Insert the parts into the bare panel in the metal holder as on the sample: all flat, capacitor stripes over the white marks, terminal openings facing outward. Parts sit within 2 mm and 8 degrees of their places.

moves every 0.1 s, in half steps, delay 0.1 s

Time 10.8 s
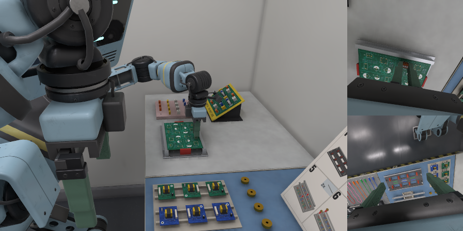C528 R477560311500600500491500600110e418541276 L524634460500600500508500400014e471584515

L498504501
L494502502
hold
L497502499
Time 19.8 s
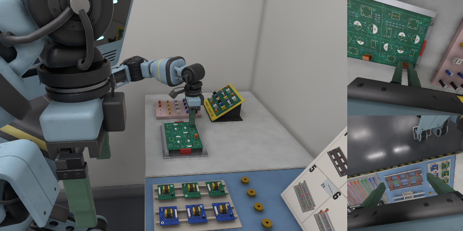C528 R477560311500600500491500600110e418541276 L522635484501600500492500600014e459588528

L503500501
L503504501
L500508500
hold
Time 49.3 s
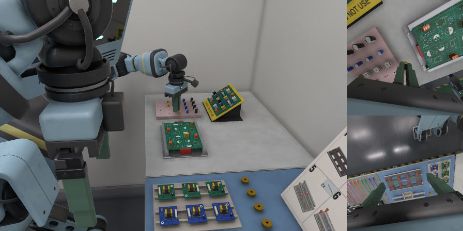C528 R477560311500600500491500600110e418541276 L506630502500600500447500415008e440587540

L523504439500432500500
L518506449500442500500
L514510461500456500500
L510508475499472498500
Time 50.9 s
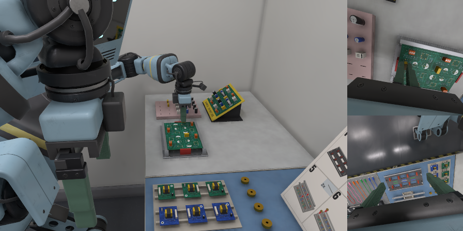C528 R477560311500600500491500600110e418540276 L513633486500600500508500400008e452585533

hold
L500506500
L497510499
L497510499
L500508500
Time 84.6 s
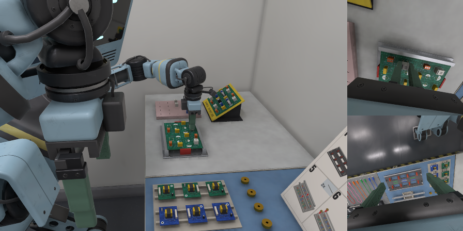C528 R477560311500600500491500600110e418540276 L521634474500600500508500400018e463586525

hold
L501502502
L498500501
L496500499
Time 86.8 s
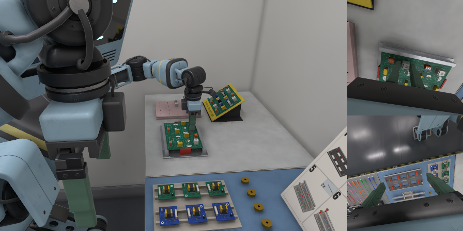C528 R477560311500600500491500600110e418540276 L521635475500600500508500400025e463586525

L498470507
L495480521
L489490548500500500505
L483496578
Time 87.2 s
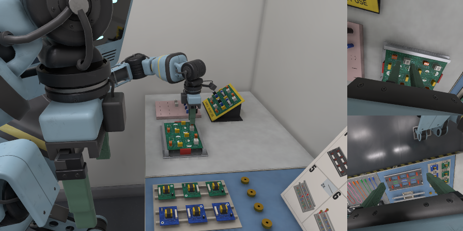C528 R477560310500600500491500600110e418540276 L521628476500600500508500400025e462584525

L477500603
L473502617e431506551
L470502622e429506546
L471504624e433510538
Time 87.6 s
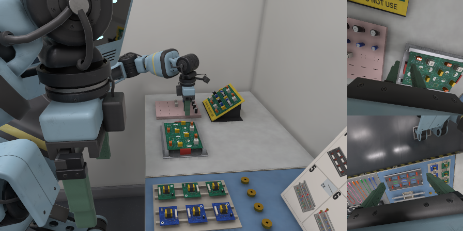C528 R477560311500600500491500600110e418541276 L516628497500600500508500400030e450585535

L472512622e437512532
L472520620
L475524606
L481526587
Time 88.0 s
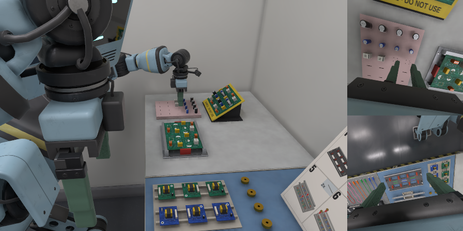C528 R477560311500600500491500600110e418540276 L511629520500600500508500400030e436588542

L487522560
L492514537
L496506518
hold
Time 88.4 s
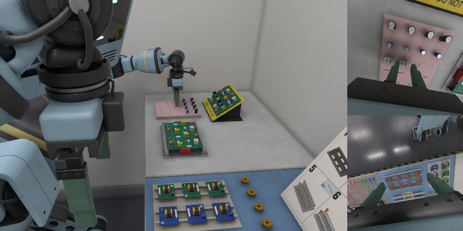C528 R477560311500600500491500600110e418541276 L506635537500600500508500400030e430590544

hold
hold
hold
L502508499
L501518497
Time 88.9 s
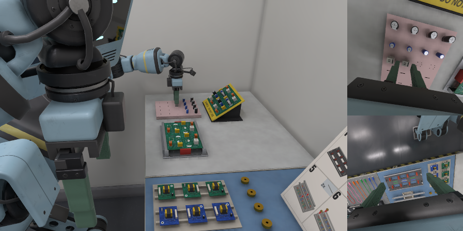C528 R477560311500600500491500600110e418541276 L506635538500600500508500400030e430590544

L501518497
L500512500500500500495
L500506500
L500504500
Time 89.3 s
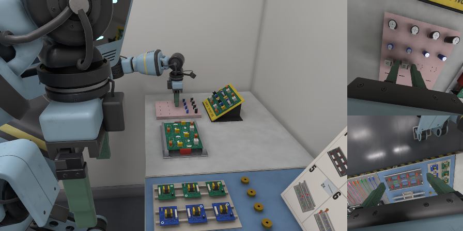C528 R477560311500600500491500600110e418540276 L506638538500600500508500400030e430591544

L500502500500500500505
hold
hold
L500500500500500500485
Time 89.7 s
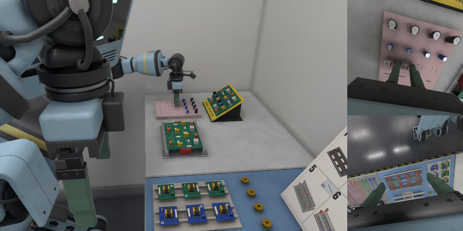C528 R477560311500600500491500600110e418540276 L506639538500600500508500400025e430591545

hold
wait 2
L500498500
L500488500
L501474497
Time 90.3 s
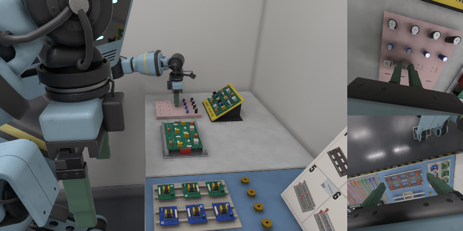C528 R477560311500600500491500600110e418540276 L506638538500600500508500400018e430591545

L499464485
L496460465
L494466432
L492472403e513484495
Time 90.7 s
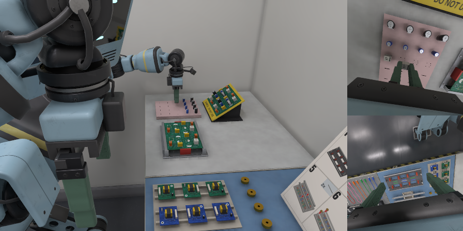C528 R477560311500600500491500600110e418540276 L506632534500600500508500400018e431590544

Re504504499 L489484383e520484491
L490492372
L488498369
L488496369
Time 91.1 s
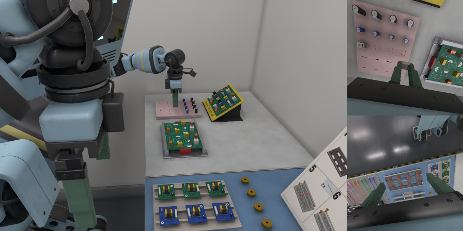C528 R477560310499600500491500600110e418541276 L504628511500600501508501400018e435587542

L488500369e557486468
L490502368e563482463
L489502370e569484455
L489504377e568488451
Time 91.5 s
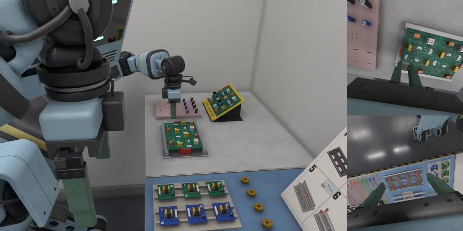C528 R477560311500600500491500600110e418541276 L502627482500600500508500400018e448584536

L492508397e561492451
L494514422e546496461
L496518451
L497520473
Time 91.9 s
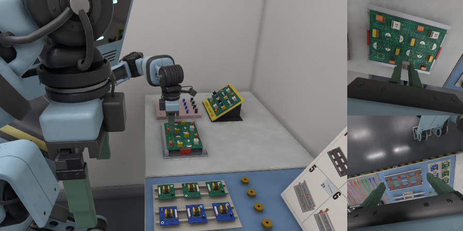C528 R477560310499600500491500600110e418541276 L500629462500600500508500400018e461582526

L501516489
L501510496
L500504500
hold
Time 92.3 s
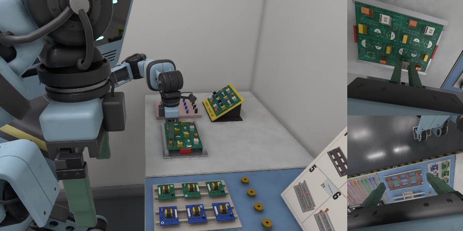C528 R477560311500600500491500600110e418541276 L500632456500600500508500400018e463583524

hold
hold
L500506500
L499510498
L497510499
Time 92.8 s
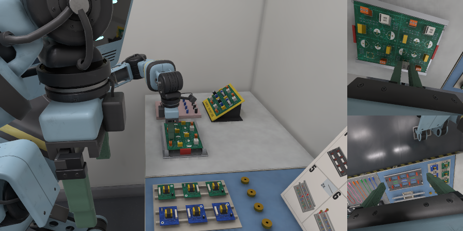C528 R477560311500600500491500600110e418541276 L500633456500600500508500400018e463584524

L498506501
L503504501
L505502502
hold
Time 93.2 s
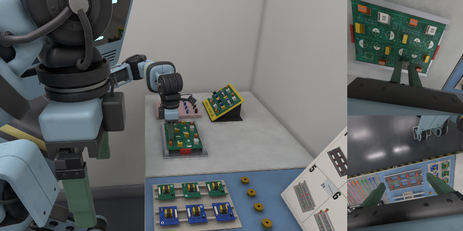C528 R477560311500600500491500600110e418541276 L500634456500600500508500400018e463584524

L501500502
L498498501
L496500499
L497504499
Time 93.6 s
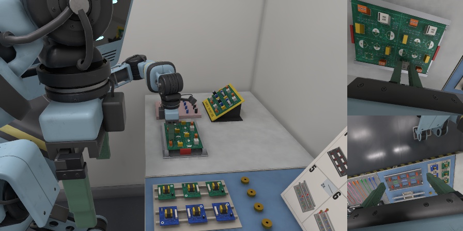C528 R477560311500600500491500600110e418541276 L500635456500600500508500400018e463585524

L500508500
hold
L500502500
hold
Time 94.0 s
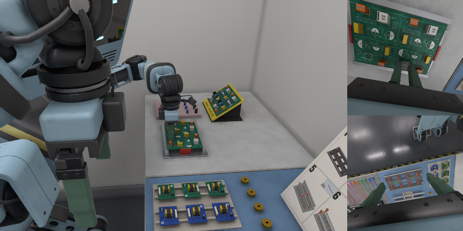C528 R477560311500600500491500600110e418541276 L500636456500600500508500400018e463585524

hold
L500500500500500500515
L500500500500500500507
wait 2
L500494500
